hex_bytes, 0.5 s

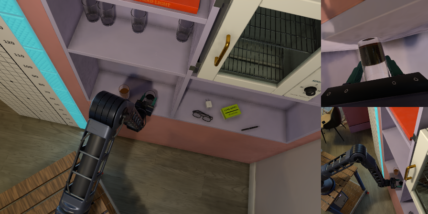R 64 1344 626, 38 29 88, -92 0 40, 61. Camera 2126, 9 92 39, 100 -10 0

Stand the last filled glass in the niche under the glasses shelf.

7F77FC804800800800894
